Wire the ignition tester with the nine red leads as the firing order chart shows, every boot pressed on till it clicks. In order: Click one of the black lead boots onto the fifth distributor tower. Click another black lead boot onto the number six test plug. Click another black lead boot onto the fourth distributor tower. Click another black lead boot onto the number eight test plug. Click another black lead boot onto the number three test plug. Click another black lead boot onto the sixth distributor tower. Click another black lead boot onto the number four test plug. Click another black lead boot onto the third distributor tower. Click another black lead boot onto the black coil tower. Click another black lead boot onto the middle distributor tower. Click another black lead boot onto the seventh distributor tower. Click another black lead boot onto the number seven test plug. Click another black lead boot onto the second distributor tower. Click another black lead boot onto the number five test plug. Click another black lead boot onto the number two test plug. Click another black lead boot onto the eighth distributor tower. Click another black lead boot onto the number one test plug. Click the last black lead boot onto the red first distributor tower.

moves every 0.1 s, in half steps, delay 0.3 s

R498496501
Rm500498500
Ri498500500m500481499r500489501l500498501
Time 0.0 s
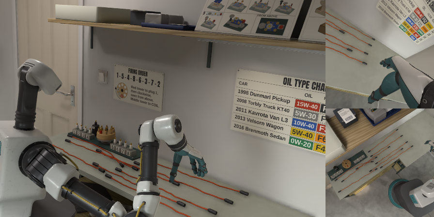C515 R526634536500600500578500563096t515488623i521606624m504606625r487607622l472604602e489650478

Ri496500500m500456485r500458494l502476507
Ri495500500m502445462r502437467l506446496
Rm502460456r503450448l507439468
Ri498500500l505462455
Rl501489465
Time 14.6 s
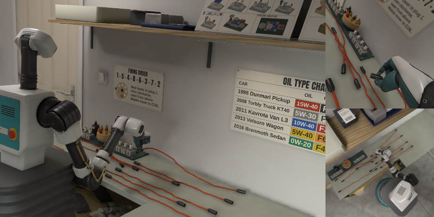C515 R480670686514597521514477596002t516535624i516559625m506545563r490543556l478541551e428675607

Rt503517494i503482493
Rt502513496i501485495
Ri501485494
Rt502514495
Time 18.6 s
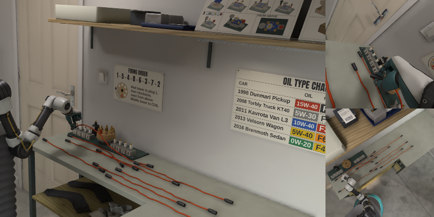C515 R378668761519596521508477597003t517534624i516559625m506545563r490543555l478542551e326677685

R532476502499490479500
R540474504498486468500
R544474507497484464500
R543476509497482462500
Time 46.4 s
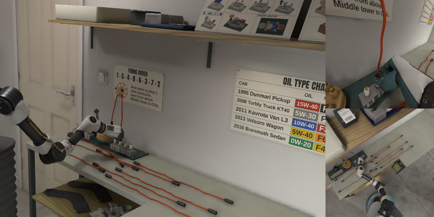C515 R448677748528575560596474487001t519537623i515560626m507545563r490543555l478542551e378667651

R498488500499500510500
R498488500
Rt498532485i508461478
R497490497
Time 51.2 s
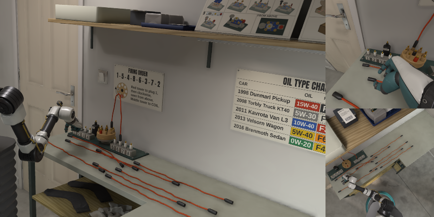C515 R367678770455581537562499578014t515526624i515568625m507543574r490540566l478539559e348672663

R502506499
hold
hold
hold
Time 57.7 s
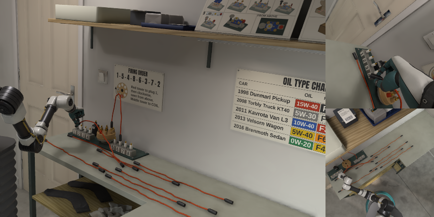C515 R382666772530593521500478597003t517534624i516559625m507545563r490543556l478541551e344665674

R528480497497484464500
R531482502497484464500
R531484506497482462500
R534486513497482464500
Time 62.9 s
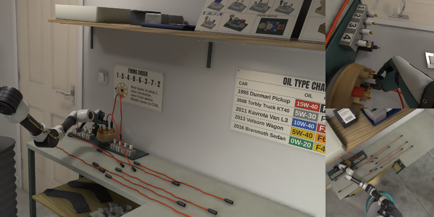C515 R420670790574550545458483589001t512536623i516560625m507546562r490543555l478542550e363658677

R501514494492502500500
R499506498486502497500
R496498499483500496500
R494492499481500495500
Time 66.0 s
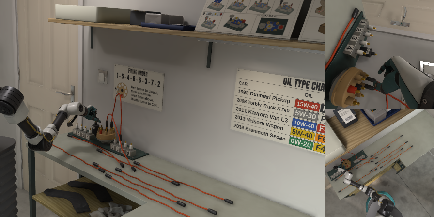C515 R407662782577551538458495591014t515526624i515568625m506543574r490541566l479540558e354664674

R539508405501538504500
R561512414501540504500
R571512423499540504500
R571512432499542504500
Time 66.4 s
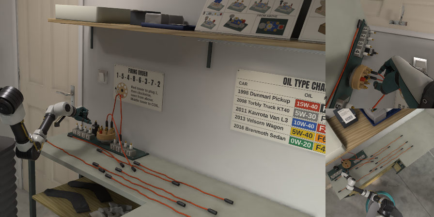C515 R400661763580553526473494596014t515526624i515568625m506543574r490540566l478539559e344672664

R568512435499542504500
R566510436501542504500
R563508438501542504500
R563510440500540506500
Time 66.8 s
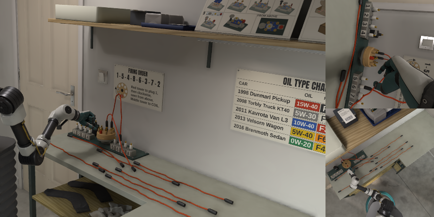C515 R413664747583556504500493600014t515526624i515568625m506543574r490540566l478539559e352674656

R565510440499540506500
R565508440499540504500
R565508438499542504500
R565510438501542504500
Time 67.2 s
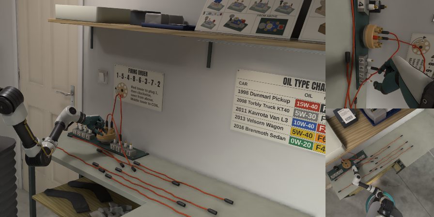C515 R426667734578559481528493596014t515526624i515568625m506543574r490540566l478539559e361674653

R568510437501540504500
R570510435501540504500
R573510432501540504500
R578510429501540504500
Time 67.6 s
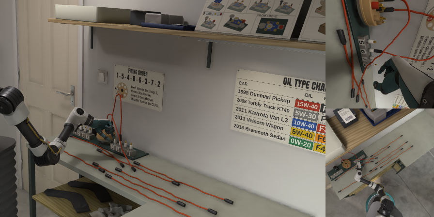C515 R439670721568562461554495584014t515526624i515568625m506543574r490540566l478539559e372671651

R579512425499540506500
R579518425499538506500
R577528427501534504500
R568544437501528502500
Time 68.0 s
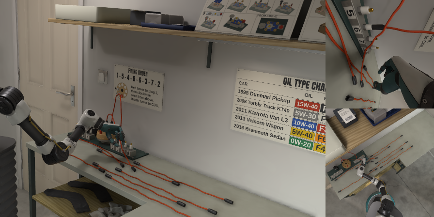C515 R454673707553564444575496566014t515526624i515568625m506543574r490540566l478539559e383665648

R550556451500522502500
R526552472500514502500
R507538489
R498518500
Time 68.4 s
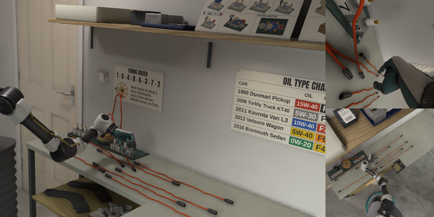C515 R469679693536566434588499547014t515526624i515568625m506543574r490540566l478539559e392660644

hold
hold
R498506500
R496516499
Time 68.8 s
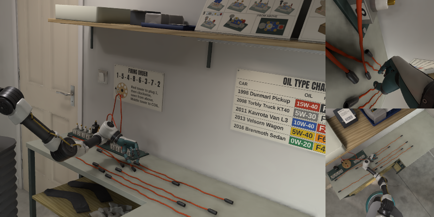C515 R472688689531566431591500541014t515526624i515568625m506543574r490540566l478539559e392660645

R496524499500498498500
R498524500
R498524500
R498522500
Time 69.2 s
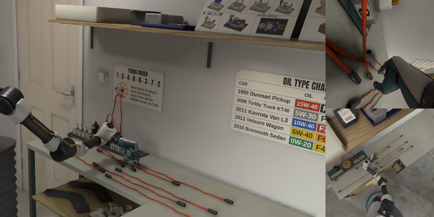C515 R472690690531566431591500541014t515526624i515568625m506543574r490540566l478539559e391660646

R496516499
R499510498
R499504498
hold
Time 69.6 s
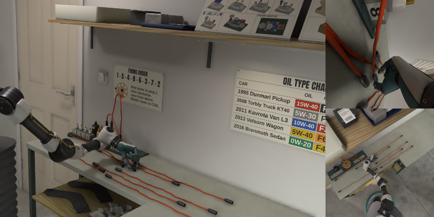C515 R472696690532566432591499542014t515526624i515568625m506543574r490540566l478539559e390661646

hold
Rt500504500i500495500
hold
Rt501504500i501494500
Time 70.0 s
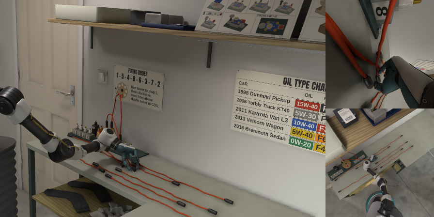C515 R472697690532566432591499542014t514526624i515568625m506543574r490540566l478539559e389662646

Rt501504500i501493500
hold
Rt500503500i501492499
Rt500504500i501492499
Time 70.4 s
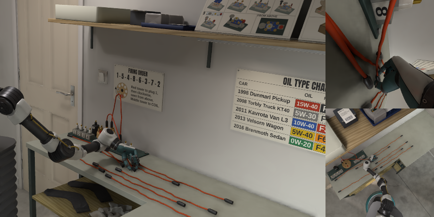C515 R472697690532566432591499542009t515530624i515564626m506543574r490540566l478539559e389662646

Rt500502500i501495499
Rt501508497i502489496m500500499r500500498l500501499
Rt502515495i503483494m500500497r500500497l501500497
R497496497t502517494i503482493l501501497
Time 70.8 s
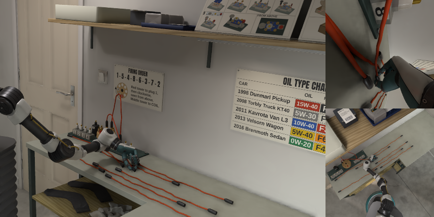C515 R472697690532566432591499542004t515532625i515560627m506543574r490540566l478539559e389662646

R497490497t502517494i503482493m500500497r500500497
R497484497m500500497r500500497l501500498
R498478500t501512497i502487496m500500497l500500498
R498478500t501507498i502491497m500500497r500500497l500500498
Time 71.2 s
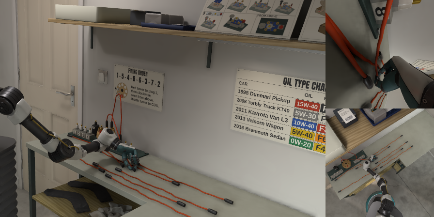C515 R472697690532566432591499542003t515533624i516558626m506544571r490540563l479540556e389662646

R498484500m500500497l500500498
Rt501508498i501492497m500500497r500501497l500501498
Rt501509498m500500497
hold
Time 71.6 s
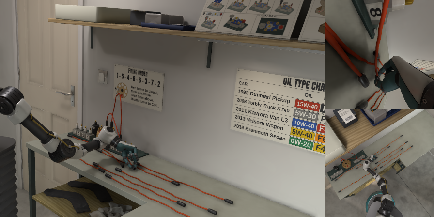C515 R472694690532566432591499542004t515532624i516558626m506544568r490540560l479540554e390661646

Rm500501498r499501499l500501499
hold
R499488498502500500500t501513496i502487496
R499474498506500501500t502517494i503483494r500501499
R499458498516502504500t502518494
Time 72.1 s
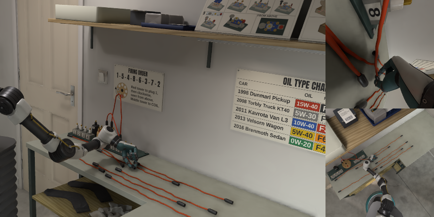C515 R472694690532566432591499542004t515532624i516558626m506544564r490541558l478541552e390661646

R500444500527504507500i503482493m500500499
R501438504535506509500l500500499
R501440511538506512500
R501446519540508512500
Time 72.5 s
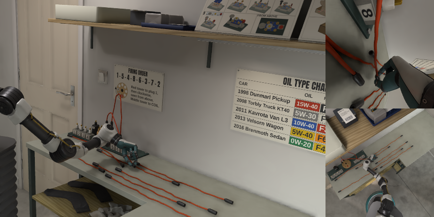C515 R472691690531569435591499542003t515533624i516558626m506545564r490542557l478542552e392660643

R504454524540508512500t502519493i503481492
R505460530540506512500t502517494i503482493
R506464534543506511500
R505468538541506510500r500501499
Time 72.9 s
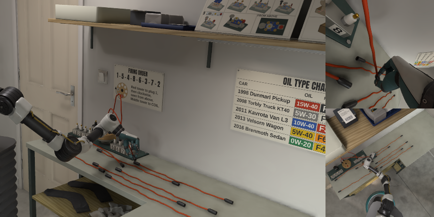C515 R473681693523585453593495537004t515533624i516558626m506545563r490543556l478542551e400654637

R506472541539506510500
R504474540532506510500
R504480534525504506500
R502486523514502503500
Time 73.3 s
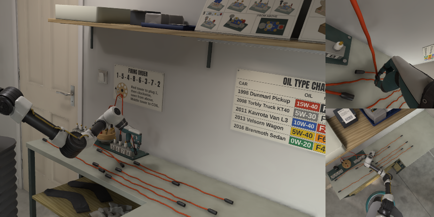C515 R474675700515596478595493531003t515533624i516558626m506545563r490543556l478542551e406648633

R499492510
R497494503502500500500
hold
R499496498
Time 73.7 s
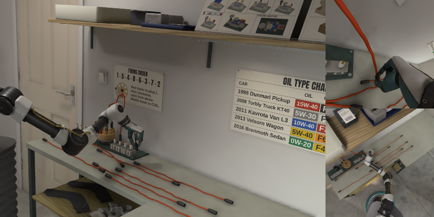C515 R475672708509599495596493527003t515533624i516558626m506545563r490543556l478542551e407646635

B501501499
B503507495
B508518487
B514532477
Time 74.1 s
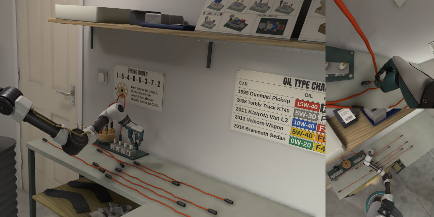C515 R475671709509600495596493527003t515533624i516558626m506545563r490543556l478542551e407646636

B519543469
B522551463
B525555460
B526555459
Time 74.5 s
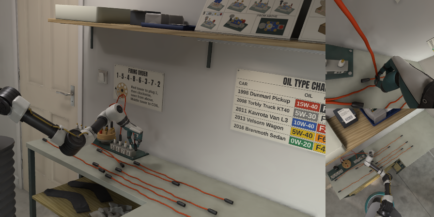C515 R472672705508600495597493524003t515533624i516558626m506545563r490543556l478542551e401646636

B524552461
B521546466
B517538472
B511526480
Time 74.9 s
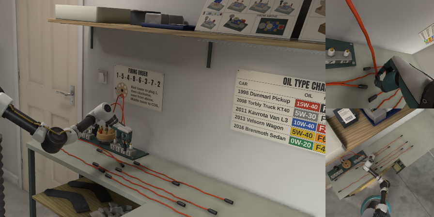C515 R458671699508600494599493512003t515533624i516558626m506545563r490543556l478542551e381646638

B505513490
hold
hold
hold
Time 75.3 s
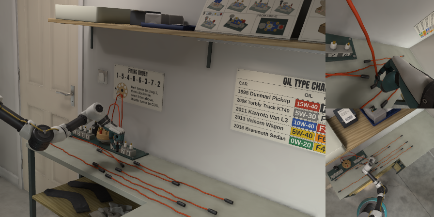C515 R450671696507599493600493504003t515533624i516558626m506545563r490543556l478542551e367645640

hold
R490490506
hold
hold
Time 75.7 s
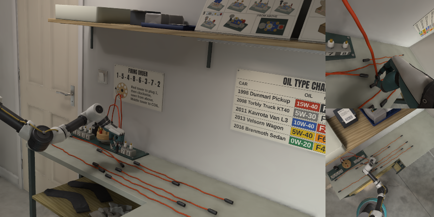C515 R450672694507600494600493503003t515533624i516558626m506545563r490543556l478542551e367645640

hold
hold
hold
R500490508504500499500
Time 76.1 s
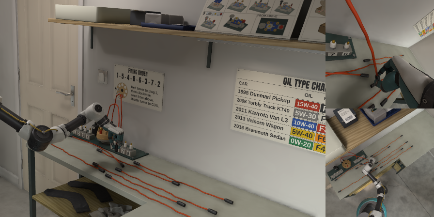C515 R449671695507600493600493503003t515533624i516558626m506545563r490543556l478542551e366646641

R506486516510502501500
R514484526520504501500
R517482531531506502500
R518482534537506501500
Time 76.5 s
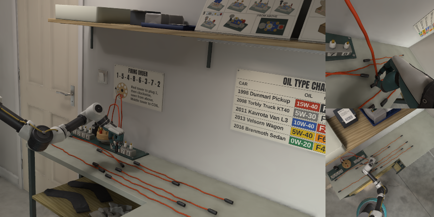C515 R450671696507600494600493503003t515533624i516558626m506545563r490543556l478542551e366646641

R519482532539506500500
R517486529539506500500
R516488527537506499500
R516488527537506501500
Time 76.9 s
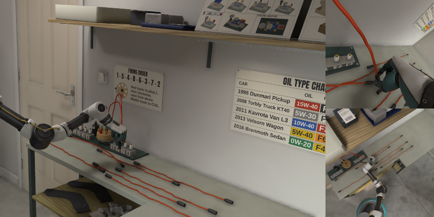C515 R453669702506599512600494499003t515533624i516558626m506545563r490543556l478542551e368644643

R517490529539506502500t502518494i503483494
R519492532539506502500
R520496534539508500500
R522502545535508501500
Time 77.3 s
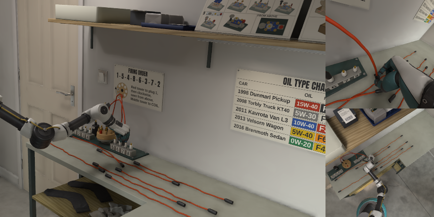C515 R457667709507593537600495493003t515533624i516558626m506545563r490543556l478542551e368642641

R525510554531506500500
R521514563521502499500t503519493i504481492
R515516562t503523491i504477490
R507510551t504526490i504474488
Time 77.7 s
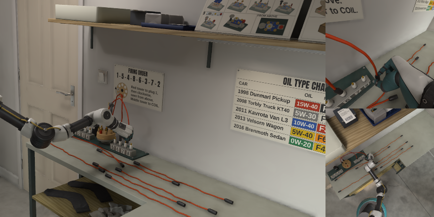C515 R462666717508580559599499487003t515533624i516558626m506545563r490543556l478542551e368643644

R503506538t505529487i502471485
R498502522t506528488i504473487
R497500512t504520493i503481493m500500499
Rt504517494i503483494
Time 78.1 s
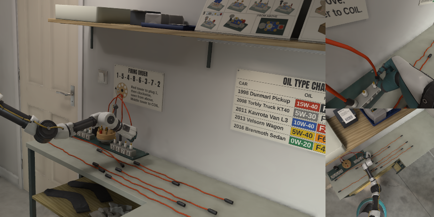C515 R466670730508575566599500487003t514534624i517558626m506545563r490543556l478542551e366643661

hold
R496494499
hold
hold
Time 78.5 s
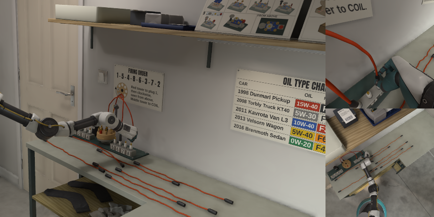C515 R466671733509575566599500487003t515534624i516558626m506545562r490543556l478542551e366642666

R494498499498502493500
R489504501497502487500
R487512501498500485500
R489514501499500487500
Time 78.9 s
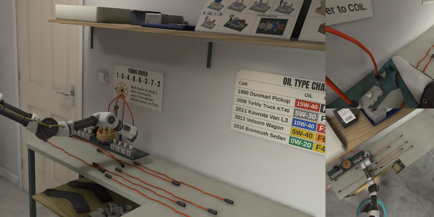C515 R466671733509575566599500487003t516534624i516559626m506545562r490543556l478542551e366642666

R490514499498500491500
R492512500500500492500
R494508499t502518494i503480492m500500501
Rt502521492i504476490
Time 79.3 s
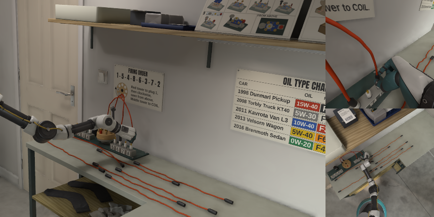C515 R465673733516575564599491486003t516534624i516559626m506545562r490543556l478542551e363646664

R496504499t502525490i504473487
Rt502528488i505470485
Rt503531486i507467483
Rt503534483i507465480
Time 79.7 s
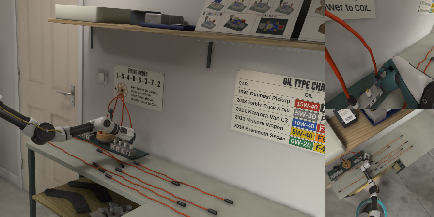C515 R465674733519574565598487486003t517534624i516558626m506545562r490543556l478542551e362648663

hold
R496502499498500500500
R494508499499500496500
R492514498498500493500
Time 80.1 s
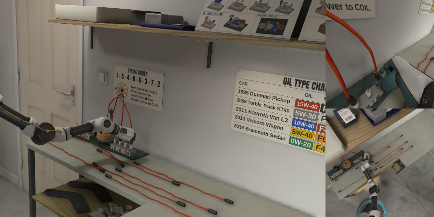C515 R465674734519574565598487486002t517534624i516558626m506545563r490543556l478542551e362648663

R493520496498500491500
R492524498498500493500
R494528499
R494532499498500500500
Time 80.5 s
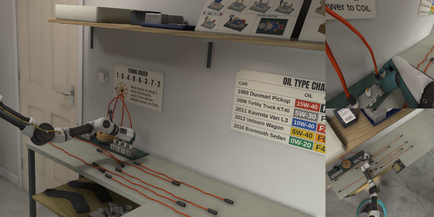C515 R465675734521574564598484486002t517535623i516558626m506545563r490543556l478542551e362649663

Rt501532485i507463480
hold
R494522499497502503500
Rt499530486i507462479
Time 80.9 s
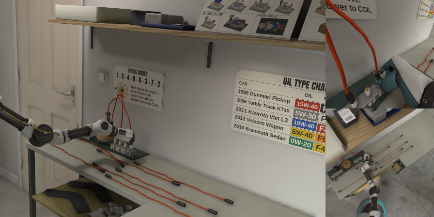C515 R464676733524573564597479487001t518536623i516559626m506545563r490543556l478542551e360650663

hold
hold
R496512499498500508500
R498502500498500510500
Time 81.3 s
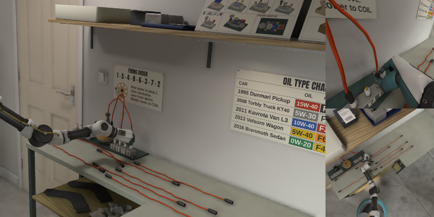C515 R464677733525572564597478486000t519537623i516560627m506545563r490543556l478542551e360651663

R498494500497500512500
R498488500499500510500
R498488500t499530485i507461478
Rt499528487i507464480
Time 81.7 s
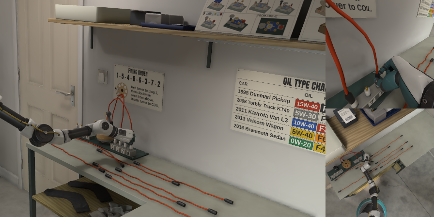C515 R465676733523573564597482486001t518536623i516560627m506545563r490543556l478542551e361650663

R497490497500500500500t498520492i505471487m500500499
R497490497i505472487
Rt499523490i506469485
Rt500529487i507464481
